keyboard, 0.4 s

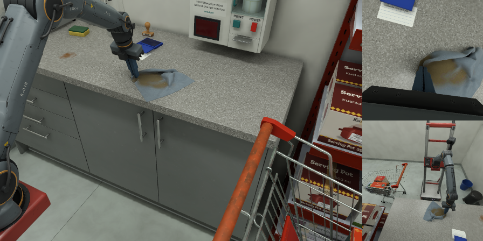R -196 703 1141, 13 96 23, 90 -1 -44, 2. Camera 1630, 1 65 76, 100 -1 0

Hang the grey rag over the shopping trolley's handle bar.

> a42 w21 x2
